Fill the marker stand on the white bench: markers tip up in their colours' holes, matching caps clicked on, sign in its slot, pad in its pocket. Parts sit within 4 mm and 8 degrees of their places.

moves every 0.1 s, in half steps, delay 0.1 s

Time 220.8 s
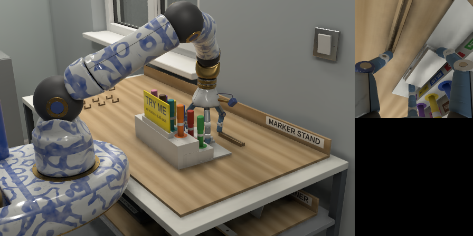C521 R519643584496600499413496451104t500442648i557526647m447524647e501543515

Rt500486499i505507501m492509501
Rt500485498i508509499m489510499
R502502501t500483497i508509498m489511498
Rt500481496i504507498m494507498
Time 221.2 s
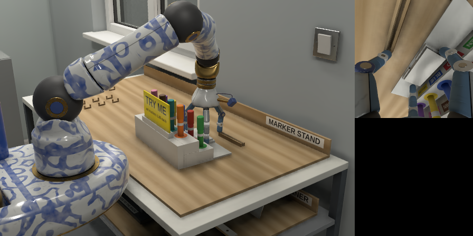C521 R519643584496600498413495451118t500438649i563533647m438532647e501543515

Rt500479495i501504499m499504499
Rt500478494m501501500
Rt500476493
Rt500476493
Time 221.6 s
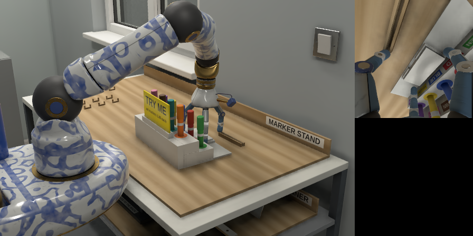C521 R518643584495600498413495451126t500436648i565538646m435537646e501543515

Rt500476494i500499501
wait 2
Rt500477494
Rt500476494
R511500504t500476493
R511490504
R511472506t500476493
R509450505t500485496
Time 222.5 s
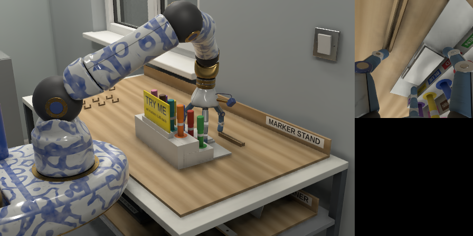C521 R519642584495600498413495451131t500427646i565537647m436537646e501543514

R504426501t500508504
R509412505t500513505
R523404513t500512504
R525412513
